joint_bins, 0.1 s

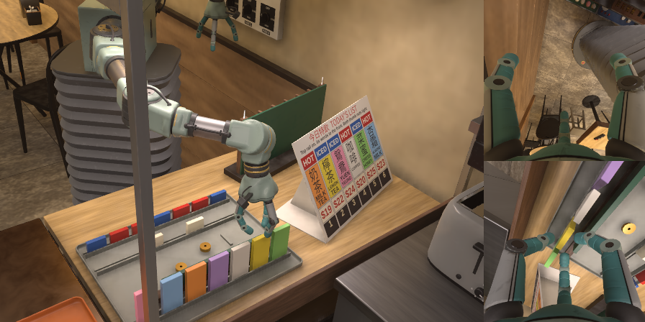R joints 83 65 -89 60 -125 91 19, 527 -626 140, 13 -15 -98, -64 74 -20, 36, tips 0 -26 147, 22 13 147, -23 13 147. L joints -25 130 34 142 -86 76 -45, 299 260 289, 0 0 -100, 0 -100 0, 142, tips 0 82 147, 71 -41 147, -71 -41 147. Torso joints 456. Base. Camera 525 -1626 974, -5 84 -54, 100 9 5

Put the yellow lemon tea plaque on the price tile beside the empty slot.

125 127 129 126 129 124 129 64 128 128 128 128 128 128 128 128 128 128 128 128 128 128 128 128 255 128 128 128 128 128 128 128 128 128 128 128 128 128
